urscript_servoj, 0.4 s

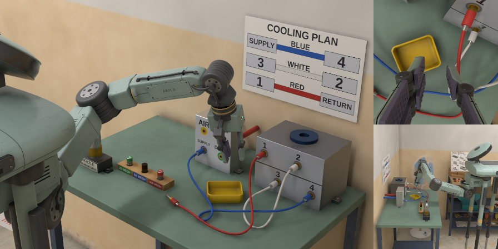R joints -22 108 70 96 -95 -100 -94, 712 -244 152, 27 -6 -96, 28 -95 13, 30. Torso joints 582. Base. Camera -546 -1005 917, 73 54 -42, 59 -81 0
servoj([-0.3926, 1.8790, 1.2217, 1.6755, -1.6643, -1.7540, -1.6325])
rq_move(192)
set_torso([0.582])
set_base([0.000, 0.000, 0.0000])

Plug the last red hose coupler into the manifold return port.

servoj([-0.5419, 1.8865, 1.1967, 1.9273, -1.7764, -1.7919, -2.2483])
set_base([0.000, 0.000, -0.0001])
